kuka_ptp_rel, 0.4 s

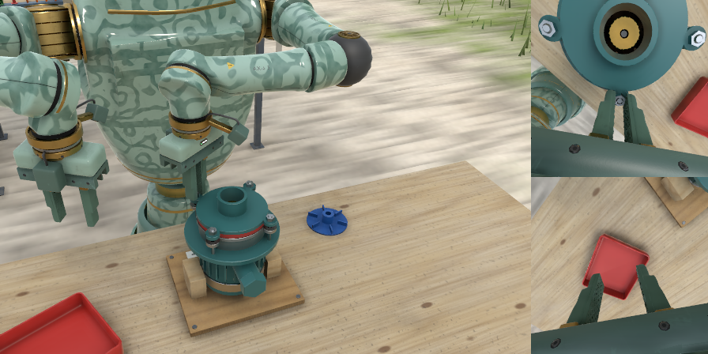R joints 117 53 -102 110 -113 109 -127, 457 -253 243, -1 0 -100, 53 85 -1, 42. L joints 100 4 -88 97 128 -112 -17, 405 -54 201, 2 0 -100, 56 -83 1, 12. Torso joints 310. Base. Camera 1072 -221 720, -74 34 -58, 39 92 4

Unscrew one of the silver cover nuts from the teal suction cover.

L: PTP_REL {A1 8.22, A2 -0.52, A3 -8.51, A4 -0.39, A5 2.03, A6 12.11, A7 42.98}
L: GRIP(0.0)
